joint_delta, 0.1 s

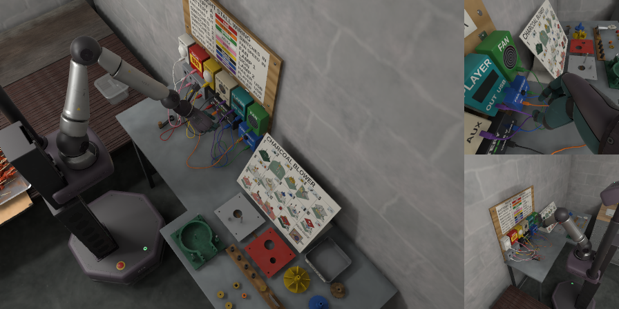R joints -24 37 -47 111 -35 4 135, 587 -185 229, 64 8 -76, -3 -99 -13, 10, tips 15 29 124, 15 65 125, 6 43 74, -10 40 67, -21 39 60. Torso joints 754. Base. Camera 30 -981 1634, 32 39 -87, 79 -62 1

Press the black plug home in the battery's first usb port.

R525498568545538452520499t500500500i500500500m500500500r500500499l500500500 B500500500
